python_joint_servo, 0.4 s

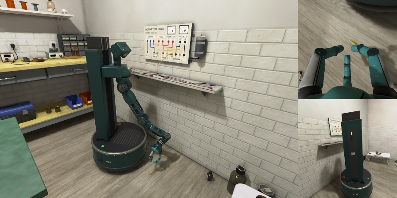R joints 2 23 40 -53 -108 -50, 357 -149 131, -29 -38 -88, 53 70 -47, 24, tips 0 -20 152, 18 10 152, -18 10 152. Torso joints 118. Base. Camera 518 -1186 1133, -17 91 -37, 98 19 1
arm.servo_j([0.034, 0.396, 0.703, -0.921, -1.886, -0.869])
arm.gripper.move(0.024)
arm.move_thumb(0.000, -0.020, 0.152)
arm.move_index(0.018, 0.010, 0.152)
arm.move_middle(-0.018, 0.010, 0.152)
torso.move(0.118)
base.move(0.000, 0.000, 0.000)

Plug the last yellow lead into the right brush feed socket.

arm.servo_j([0.035, 0.385, 0.737, -0.927, -1.899, -0.889])
arm.move_middle(-0.018, 0.011, 0.152)
torso.move(0.102)
